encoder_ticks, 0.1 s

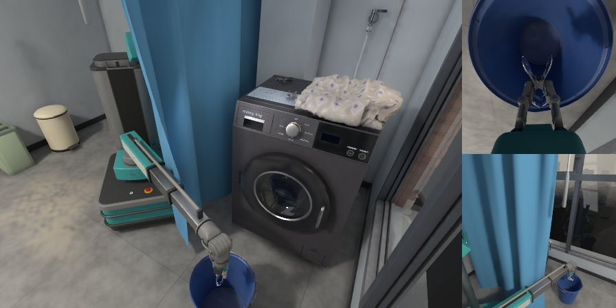R joints -25 181 205 0 -90 -125, 838 360 317, 0 0 -100, 50 87 0, 17. Torso joints 13. Camera 1363 263 1292, -79 20 -57, 24 97 1
1768,181,205,2045,1026,622,17,13

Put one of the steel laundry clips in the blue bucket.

1768,181,205,2045,1026,622,14,8
